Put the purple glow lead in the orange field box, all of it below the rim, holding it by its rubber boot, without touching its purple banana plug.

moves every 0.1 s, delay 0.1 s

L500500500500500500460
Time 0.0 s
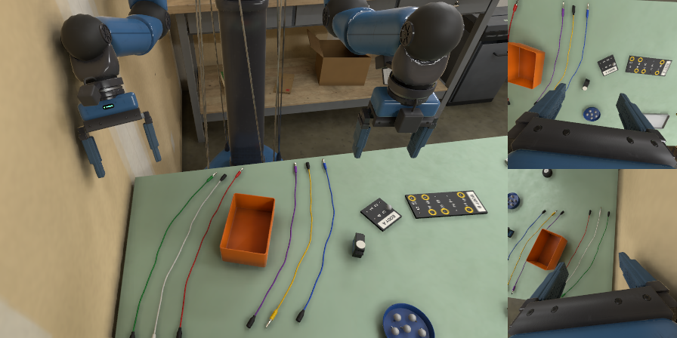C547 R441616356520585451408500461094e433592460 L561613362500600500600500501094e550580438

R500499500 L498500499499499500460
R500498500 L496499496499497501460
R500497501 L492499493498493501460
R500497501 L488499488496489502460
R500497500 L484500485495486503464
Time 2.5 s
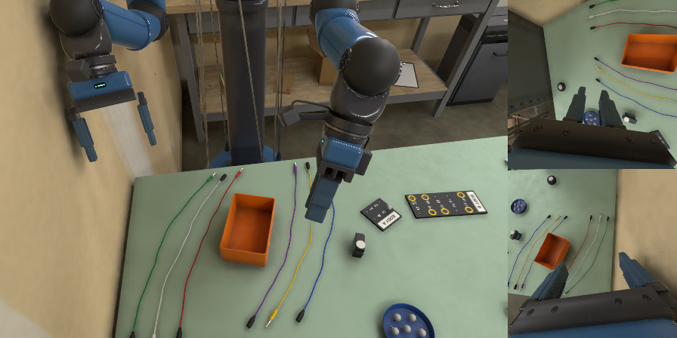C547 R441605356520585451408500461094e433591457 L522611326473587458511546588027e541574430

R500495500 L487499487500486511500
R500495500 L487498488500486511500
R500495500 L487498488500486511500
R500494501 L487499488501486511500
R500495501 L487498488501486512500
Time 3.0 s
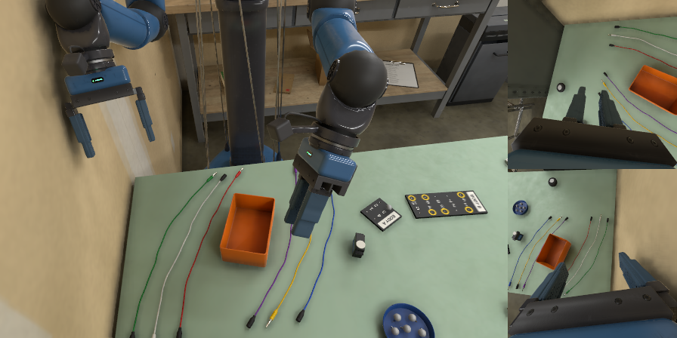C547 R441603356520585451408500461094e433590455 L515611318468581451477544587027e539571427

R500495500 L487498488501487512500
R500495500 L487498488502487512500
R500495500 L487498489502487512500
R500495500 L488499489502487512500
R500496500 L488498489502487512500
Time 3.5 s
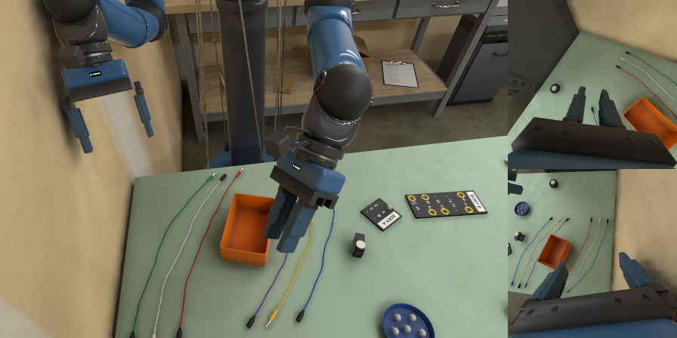C547 R441600356520585451408500461094e432590454 L508610312463575444446532578027e537568424

R500496500 L488498489502487513500
R500496501 L488498489502487513500
R500496501 L488498488502488513500
R500496500 L487499489502489512500
R500497500 L488499490502489511500
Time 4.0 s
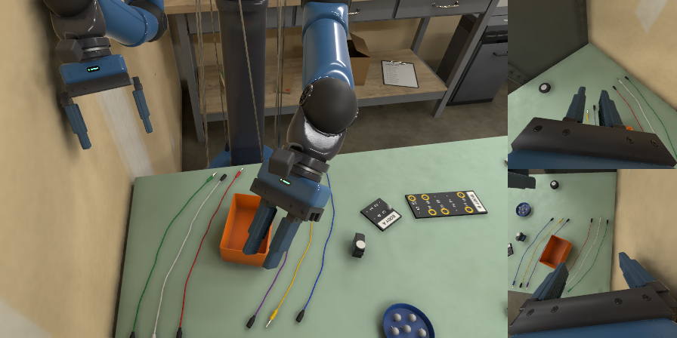C547 R441598356520585451408500461094e432589453 L501610305460568438423512563027e534564421

R500497500 L490498491502491509500
L493498493502495506500
R500498501 L496498496501498503500
L499500499500499501500
hold
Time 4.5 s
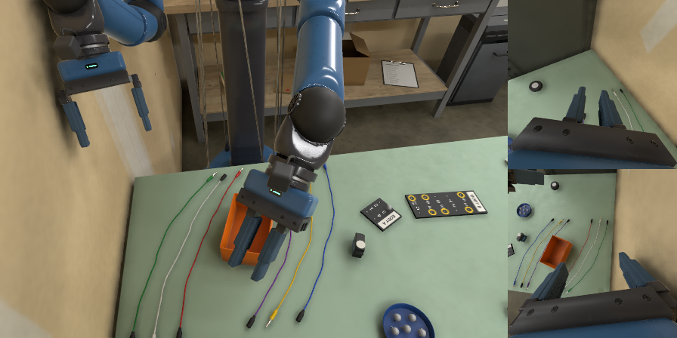C547 R441597356520585451408500461094e432589453 L497609301459565436416500554027e532559417

hold
L500499501
R500501500 L500501501
R500505500e500505500 L500505500e500506500
R500510500e500511499 L500510500e500511500
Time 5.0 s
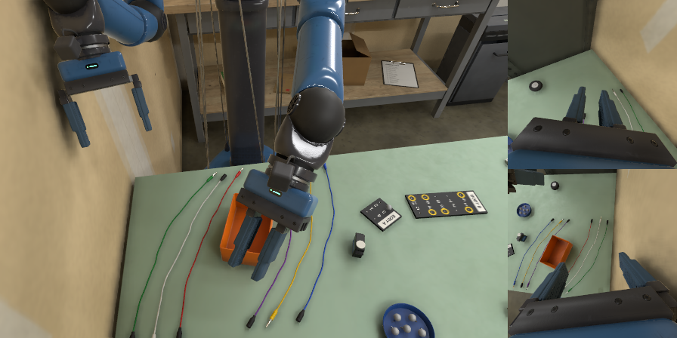C547 R441597356520585451408500461094e432589453 L497610301459564435416500553027e532560417

R500514500e500515499 L500514500e500516500
R500518500e500518500 L500518500e500519500
R500523500e500521502 L500523500e500520500
R500525500e500522502 L500525500e500519499
R500524500e500521502 L500523500e500519499
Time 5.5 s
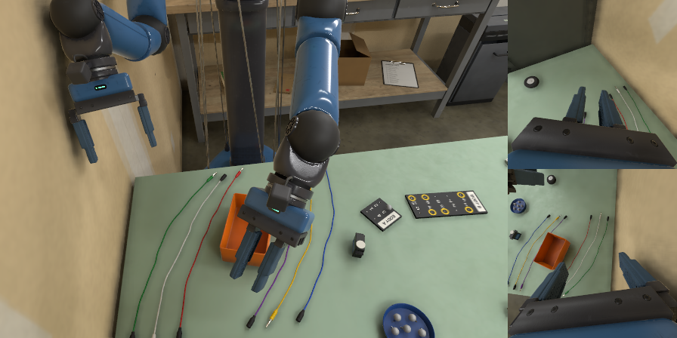C547 R441606356520585451408500461094e432598453 L497619301459564435416500553027e532568417

R500521501e500520501 L500521500e500520500
R500519501e500520500 L500520500e500521500
R500520500e500521500 L500520501e500521500
R500519500e500520499 L500518501e500521501
R500519500e500520500 L500519500e500520500
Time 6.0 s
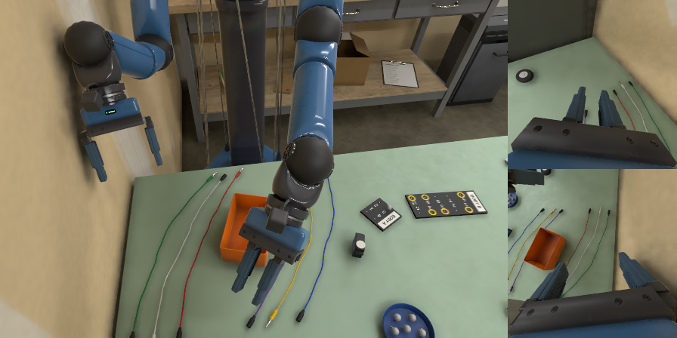C547 R441620356520585451408500461094e432610453 L497633301459564435416500554027e532579417

R500520500e500520500 L500521500e500520500
R500519500e500520500 L500519500e500521500
R500519500e500520500 L500519500e500521500
R500520500e500520500 L500520500e500521500
R500520501e500521500 L500520500e500521500
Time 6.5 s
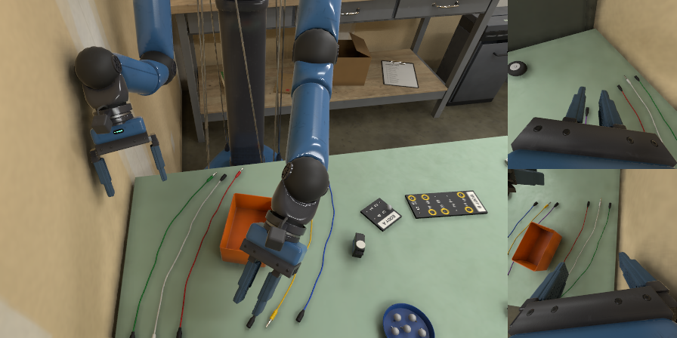C547 R441631356520585451408500461094e432621453 L497644301459564435416500553027e532591417

R500521501e500521501 L500521500e500521500
R500520500e500521500 L500520501e500521501
R500520500e500520500 L500520501e500521501
R500519500e500520500 L500519500e500520500
R500520500e500520500 L500519500e500520500
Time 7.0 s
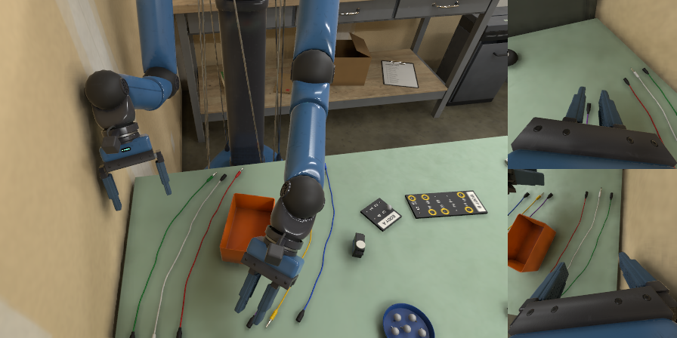C547 R441643356520585451408500461094e432633453 L497656301459564435416500553027e532603417

R500519500e500520500 L500519500e500520500
R500517501e500520499 L500518500e500521501
R500513501e500519497 L500513500e500523502
R500509500e500513498 L500509501e500516501
R500504500
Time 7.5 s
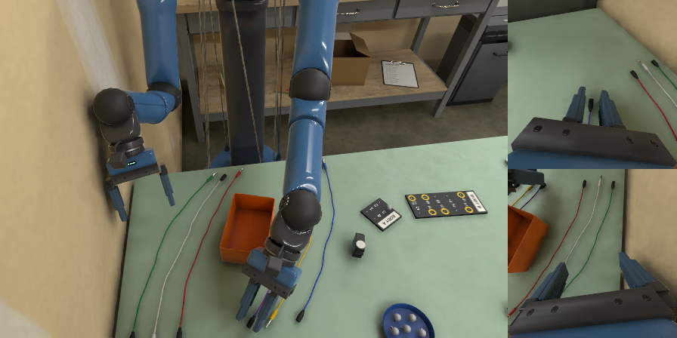C547 R441652356520585451408500461094e432644453 L497665301459564435416500553027e532614417

L500500500
hold
hold
hold
L499504501
L497508502
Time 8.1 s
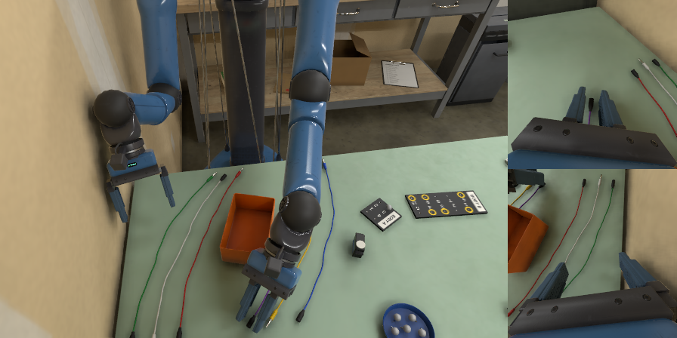C547 R441653356520585451408500461094e432645453 L497665301459564435416500554027e532615417

L497509502
L499509501
L500507501
L500506500
hold
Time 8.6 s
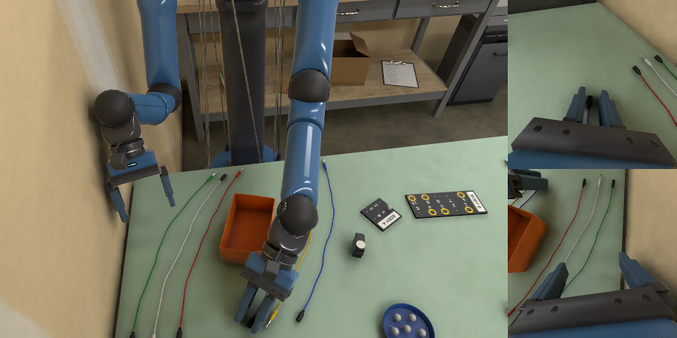C547 R441653356520585451408500461094e432645453 L496669302459564435415500553027e531615417

hold
hold
hold
L500503500
L500500500501500500473
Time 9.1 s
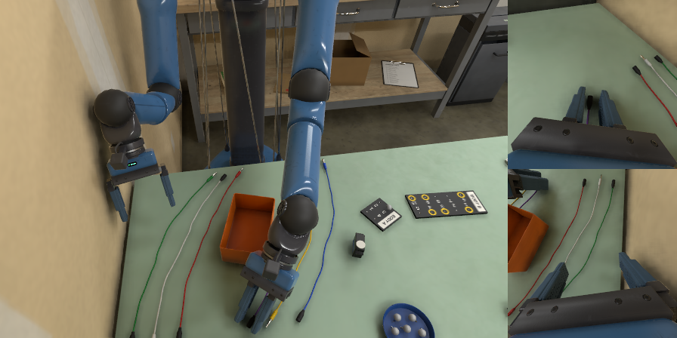C547 R441653356520585451408500461094e432645453 L496669302459564435416500554027e531615417

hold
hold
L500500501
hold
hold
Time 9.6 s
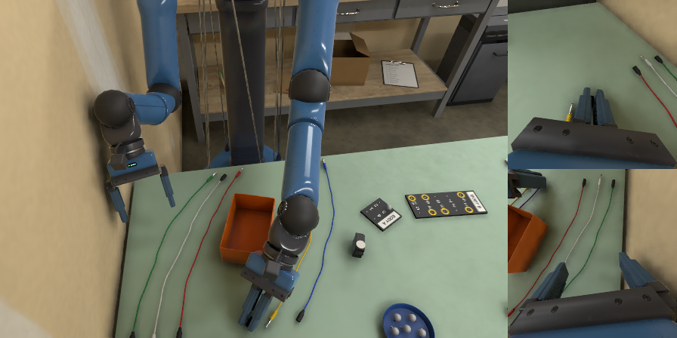C547 R441653356520585451408500461094e432645452 L496669302459564435416500553010e531615417

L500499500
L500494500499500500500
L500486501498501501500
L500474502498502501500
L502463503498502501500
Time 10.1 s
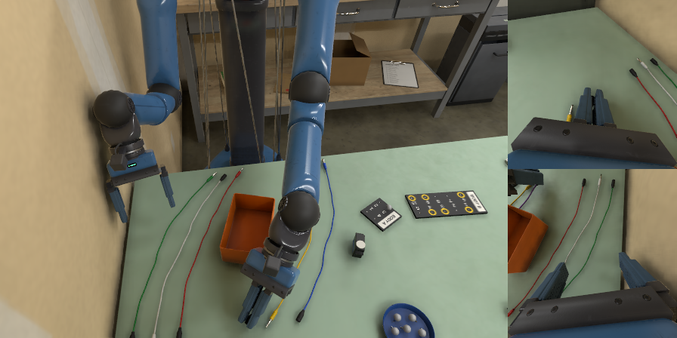C547 R441653356520585451408500461094e432645453 L496664302458563435416500554009e532617418

L502457504498501501500
L501457504498501500500
L500458503498501500500
L500459503498501501500
L501459504
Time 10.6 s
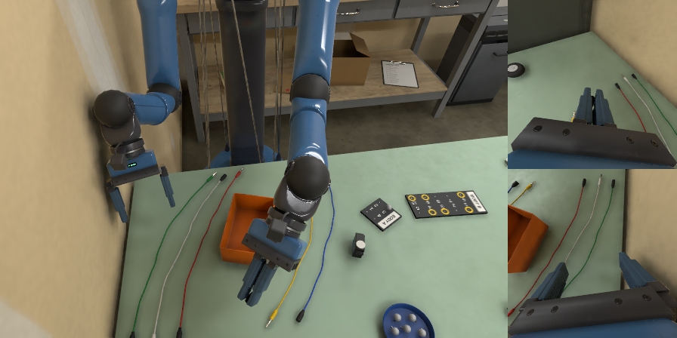C547 R441653356520585451408500461094e432645453 L496641304456560433417502556009e533620421

L502458507499501501500
L505456511499501500500
L507455514499501500500
L508455516499501500500
L509455518499501500500
